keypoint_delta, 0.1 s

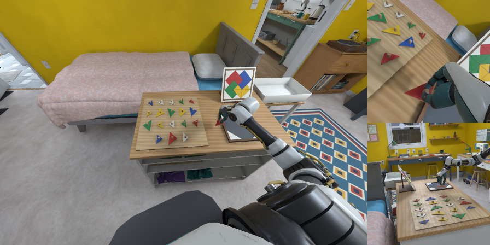R 245 561 510, -8 100 -3, -24 1 97, 1, tips 15 35 125, 16 59 126, 6 43 72, -10 40 64, -21 39 57. Base. Camera 636, 2 76 65, 100 -2 0

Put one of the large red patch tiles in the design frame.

R554501532497499508504499500t500504500i501497500m500500500r500500500l500500500 B500500500
